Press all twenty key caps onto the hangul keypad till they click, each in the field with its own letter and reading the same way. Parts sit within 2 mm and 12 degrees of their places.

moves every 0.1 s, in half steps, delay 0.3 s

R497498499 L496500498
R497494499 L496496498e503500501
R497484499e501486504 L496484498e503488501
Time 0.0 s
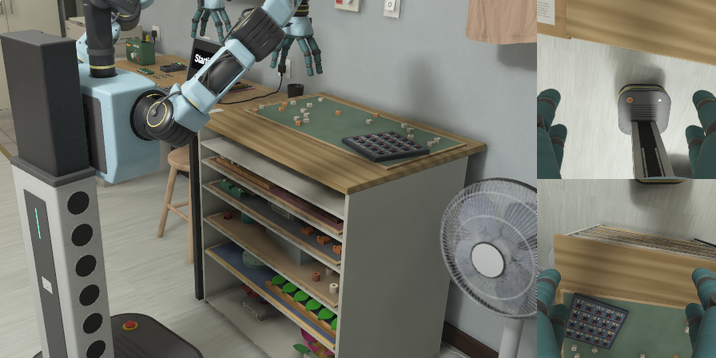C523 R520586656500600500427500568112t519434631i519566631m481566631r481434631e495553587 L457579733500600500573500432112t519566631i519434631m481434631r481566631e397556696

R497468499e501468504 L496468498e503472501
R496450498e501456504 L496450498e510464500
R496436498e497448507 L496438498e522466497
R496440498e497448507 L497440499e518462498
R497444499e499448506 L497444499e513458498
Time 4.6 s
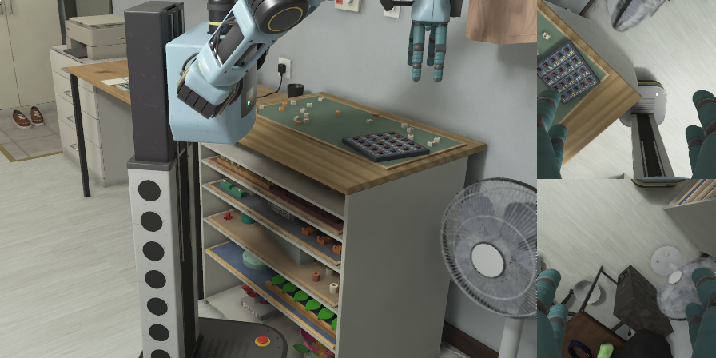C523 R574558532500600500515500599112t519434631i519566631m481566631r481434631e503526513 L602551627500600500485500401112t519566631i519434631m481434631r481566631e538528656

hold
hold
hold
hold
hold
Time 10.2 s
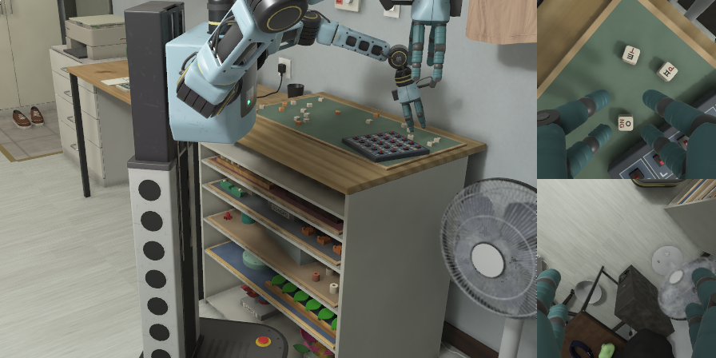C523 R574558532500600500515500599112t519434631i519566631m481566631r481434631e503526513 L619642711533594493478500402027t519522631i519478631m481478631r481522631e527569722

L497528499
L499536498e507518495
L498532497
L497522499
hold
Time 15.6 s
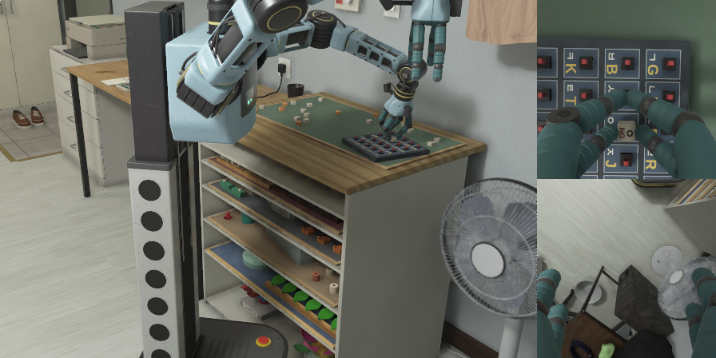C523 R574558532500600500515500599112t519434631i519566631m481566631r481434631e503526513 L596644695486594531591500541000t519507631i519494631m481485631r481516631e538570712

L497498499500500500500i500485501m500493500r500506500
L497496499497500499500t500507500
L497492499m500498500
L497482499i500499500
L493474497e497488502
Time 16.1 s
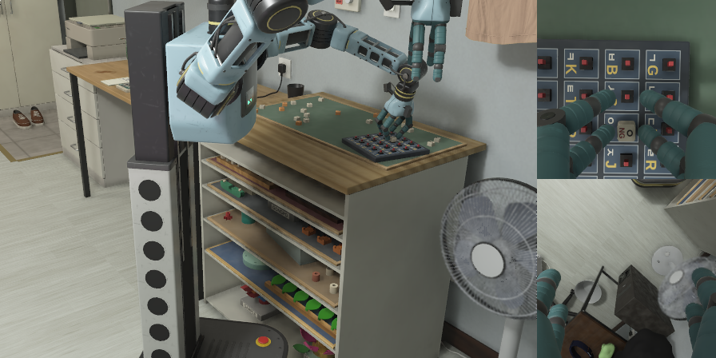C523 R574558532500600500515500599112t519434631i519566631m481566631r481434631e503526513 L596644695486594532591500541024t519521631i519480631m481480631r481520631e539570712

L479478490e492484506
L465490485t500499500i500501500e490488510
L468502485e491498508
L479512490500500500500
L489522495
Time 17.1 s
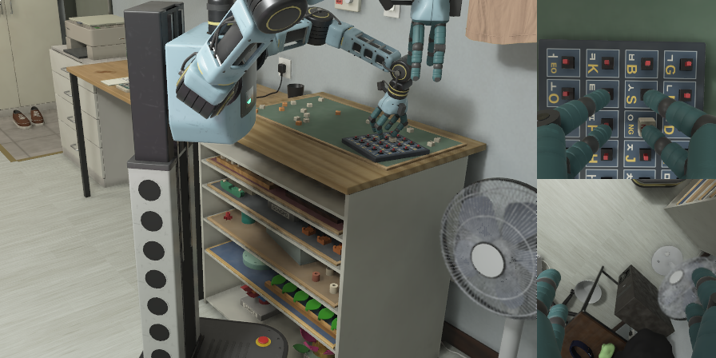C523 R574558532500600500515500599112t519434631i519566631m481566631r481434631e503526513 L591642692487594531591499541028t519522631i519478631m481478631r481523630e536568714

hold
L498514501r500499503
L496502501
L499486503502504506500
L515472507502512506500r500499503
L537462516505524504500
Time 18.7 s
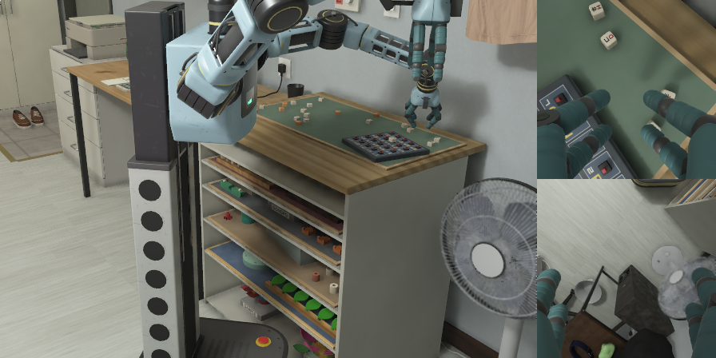C523 R574558532500600500515500599112t519434631i519566631m481566631r481434631e503526513 L623637704511589544597501475028t519522631i519478631m481478631r481522631e546569702

L521540505
L507534503501508497500
L500524500
L497516499
hold
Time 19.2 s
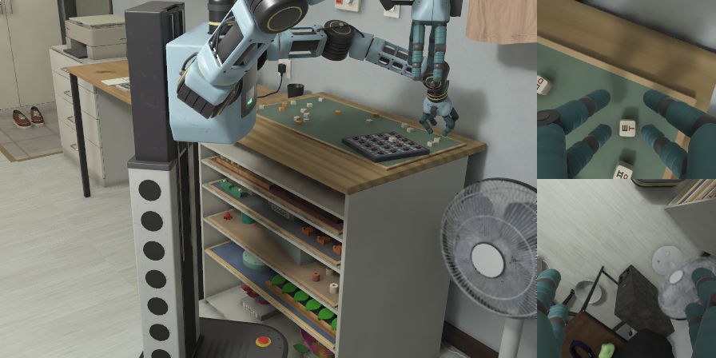C523 R574558532500600500515500599112t519434631i519566631m481566631r481434631e503526513 L637645708526586544585500448028t519522631i519478631m481478631r481522631e549575696

hold
hold
R497500499
hold
hold
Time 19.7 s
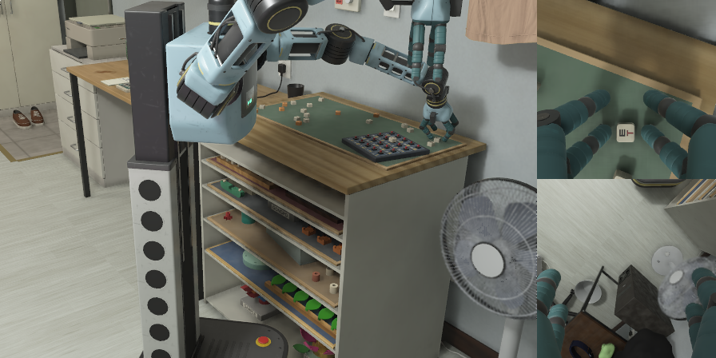C523 R574558532500600500515500599112t519434631i519566631m481566631r481434631e503526513 L638649708528586543585500447028t519522631i519478631m481478631r481522631e550577695

hold
Lt500496500i500505500m500505500r500495500
L497500499498500501500
Li500505500r500495500
L497500499498500501500t500496500i500505500m500505500r500495500
Li500505500m500504500r500495500
Lt500496500i500505500m500504500r500495500
Lt500496501i500505500m500499500r500499500
L496496501t500496501i500505500r500500499
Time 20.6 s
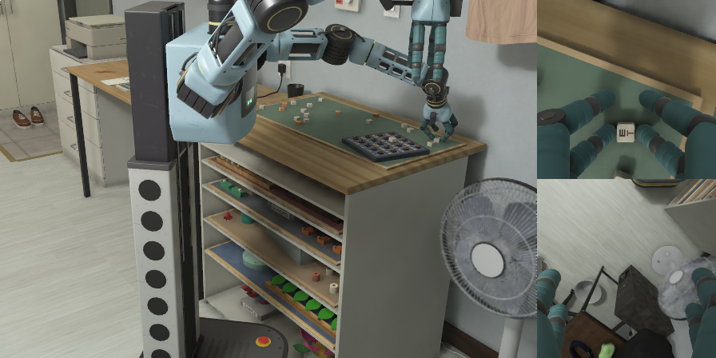C523 R574558532500600500515500599112t519434631i519566631m481566631r481434631e503526513 L638649708527586543585500447018t519518631i519483631m481483631r481517631e550578695

L496486501t500496500i500505500r500500499
L496474501500502500500t500494500i500505500m500501500
L485458496500516500500t500494500i500505500m500501500
L471446493500534500500t500495500i500504500e460452566
L448444487500560500500t500498498i500504498m500505498r500496498e433448600
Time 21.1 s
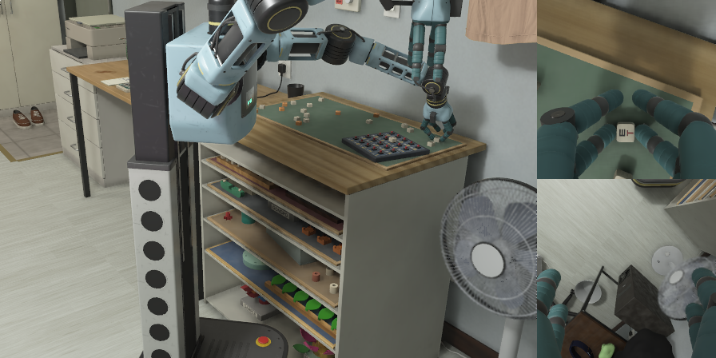C523 R574558532500600500515500599112t519434631i519566631m481566631r481434631e503526513 L637648708527586542585500447005t519512631i519490631m481483631r481516631e550577695

L429450481500584500500t500490494i500517491m500519492r500482493e407460615
L413468475498602501500t500495497i500510495m500511496r500489497
L405484471498614501500t500499499i500503498m500504499r500496499
L401496469498620501500i500502499
L398498468500622500500
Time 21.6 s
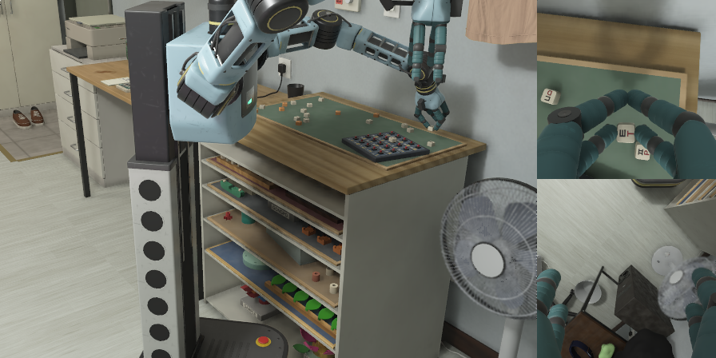C523 R574558532500600500515500599112t519434631i519566631m481566631r481434631e503526513 L631638707539586533564500423000t519507630i519495631m481485631r481515630e539568711

L396500469500622500500
L396498469500620500500
L399498470498618501500
L403498472497612499500
L415500476497598499500
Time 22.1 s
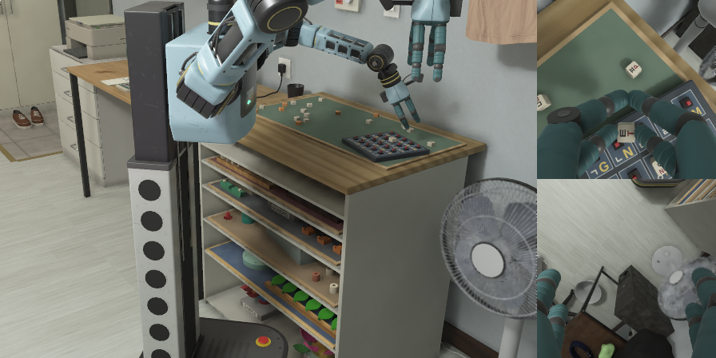C523 R574558532500600500515500599112t519434631i519566631m481566631r481434631e503526513 L610637699549587491481501402000t519508630i519494630m481485631r481515631e512573730

L429504481498580501500
L448516487498558501500
L464526491498540501500
L479522495498522501500
hold
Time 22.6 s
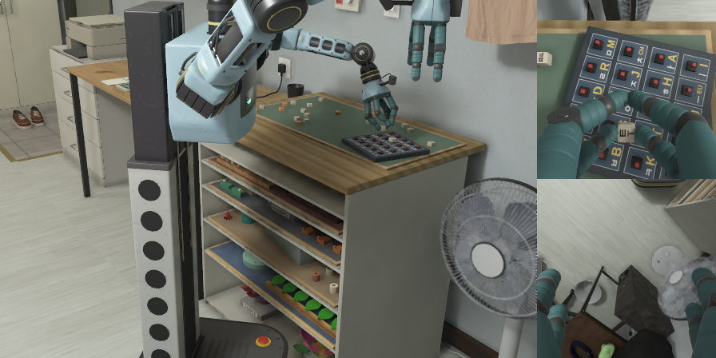C523 R574558532500600500515500599112t519434631i519566631m481566631r481434631e503526513 L590637693529587459417501444000t519508630i519494630m481485631r481515631e500577733

L494502499
hold
hold
hold
hold
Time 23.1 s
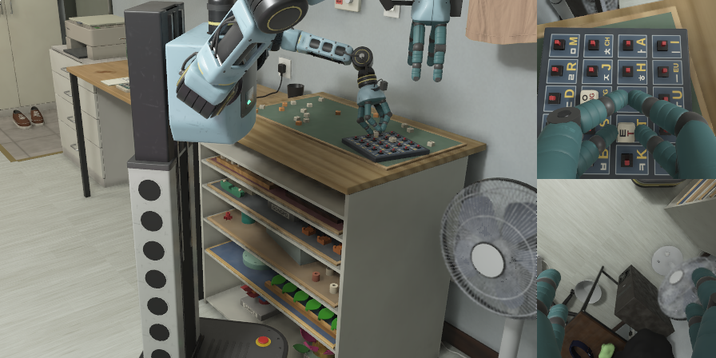C523 R574558532500600500515500599112t519434631i519566631m481566631r481434631e503526513 L585641692521586454409500459000t519508630i519494630m481485631r481515631e500577733

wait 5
L498504497
L498510497
L498514497
L498514497
L499510498
hold
hold
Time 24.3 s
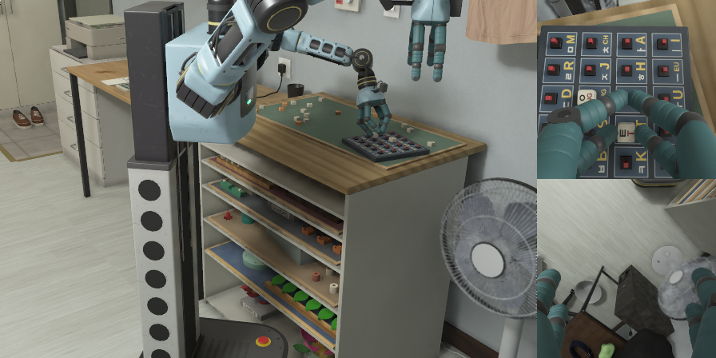C523 R574558532500600500515500599112t519434631i519566631m481566631r481434631e503526513 L585642692520586454409500459000t519508630i519494630m481485631r481515631e501577733

hold
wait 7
L497498499499498498500
Lt500501500i500499499m500502499r500498499
Lt500508501i500491501m500497500r500503500
L499498498501500502500t500513501i500485501m500494500r500506500
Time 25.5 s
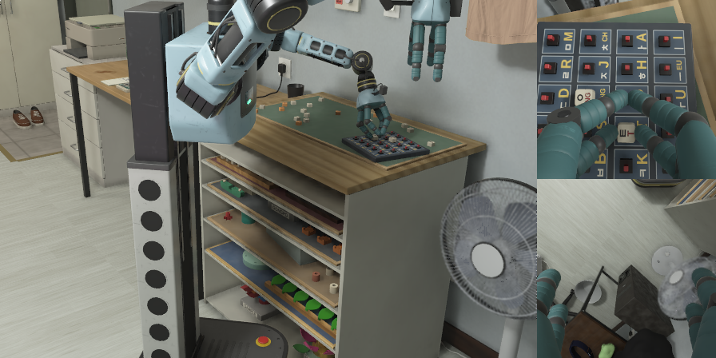C523 R574558532500600500515500599112t519434631i519566631m481566631r481434631e503526513 L585644691521586454409500459000t519508630i519494630m481485631r481515631e501577733

L499496498t500512501i500485501m500494500r500507500
L498492497t500508500r500505500
L496482498
L492474496
L479478490
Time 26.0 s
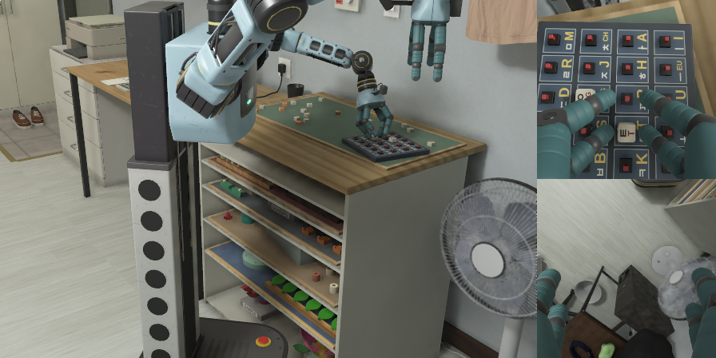C523 R574558532500600500515500599112t519434631i519566631m481566631r481434631e503526513 L585644692521586454409500459022t519520631i519481631m481479631r481521631e501577733

L465490485
L469502487
L479512490
L491520497
L496524498
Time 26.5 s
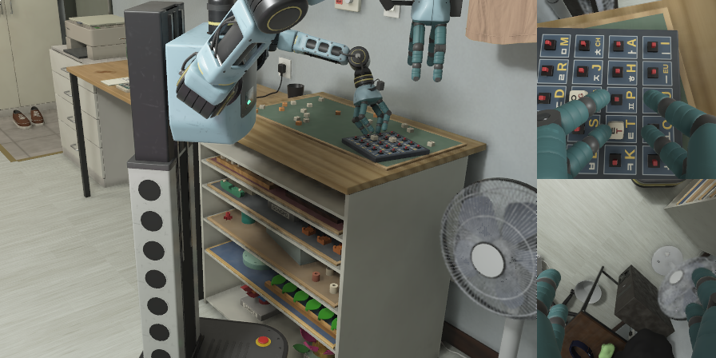C523 R574558532500600500515500599112t519434631i519566631m481566631r481434631e503526513 L582640690521586454409500459028t519522631i519478631m481478631r481522631e498578734

L497522499
L496520498
Lm500499502
Lm500498503
L496518501498500504500
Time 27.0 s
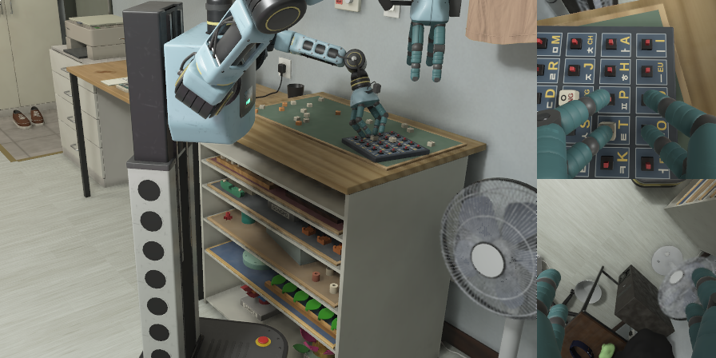C523 R574558532500600500515500599112t519434631i519566631m481566631r481434631e503526513 L580642689522586455409502459028t519522631i519478631m481479629r481522631e496578734

Lm500498504
Lm500497504
L494516499m500497504
L496504498
L498488501496498505500m500496504
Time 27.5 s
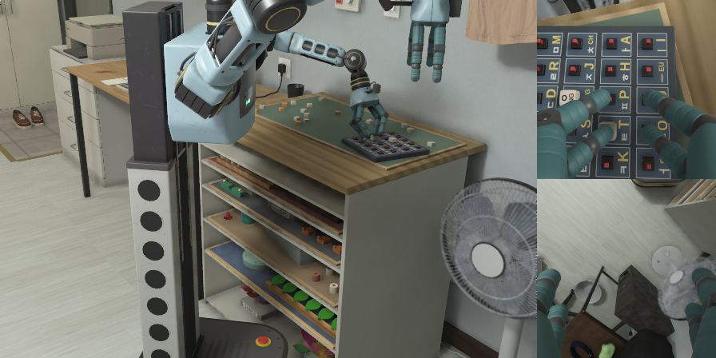C523 R574558532500600500515500599112t519434631i519566631m481566631r481434631e504526514 L580642689523587456409503459028t519522631i519478631m481480630r481522631e496578734

L501474516496486505500
L507464534499470503500m500497502
L509470559502448503500m500501499
L514482580505430504500m500502497
L520494600505414507500
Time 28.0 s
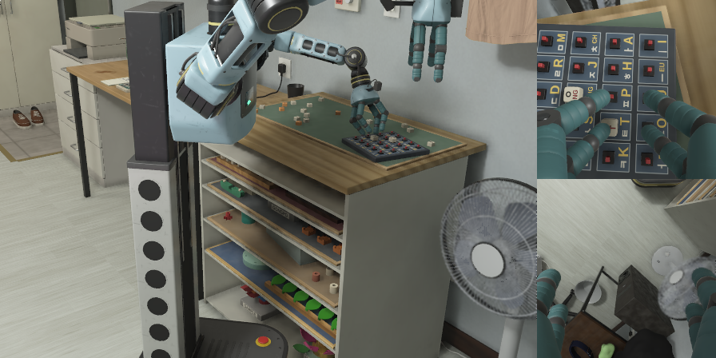C523 R575558532500600500515500599112t519434631i519566631m481566631r481434631e504526514 L581639691523587456411501454028t519522631i519478631m481476634r481522631e495578734

L524498612505404507500e478504500
L526500618505398507500e486504500
L523500622505396507500
L522498623505396507500
L521498622503398508500
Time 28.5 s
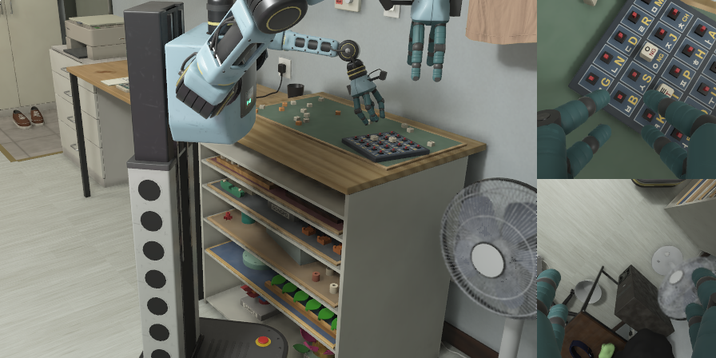C523 R574558532500600500515500599112t519434631i519566631m481566631r481434631e503526513 L585637711539589477451499413028t519522631i519478631m481478631r481522631e489579734

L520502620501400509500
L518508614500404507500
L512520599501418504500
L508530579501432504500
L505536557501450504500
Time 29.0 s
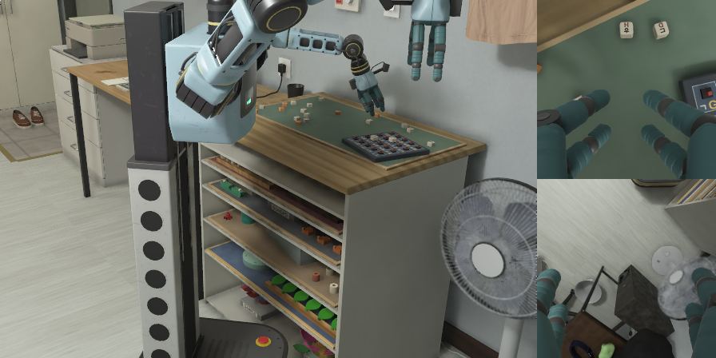C523 R574558532500600500515500599112t519434631i519566631m481566631r481434631e503526513 L590637739538592509526499403028t519522631i519478631m481478631r481522631e492578734

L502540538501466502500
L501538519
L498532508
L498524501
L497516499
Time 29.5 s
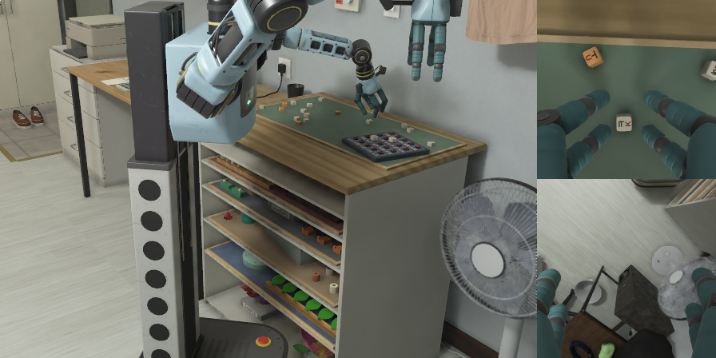C523 R574558532500600500515500599112t519434631i519566631m481566631r481434631e503526513 L592645754528593522564499423028t519522631i519478631m481478631r481522631e501576733

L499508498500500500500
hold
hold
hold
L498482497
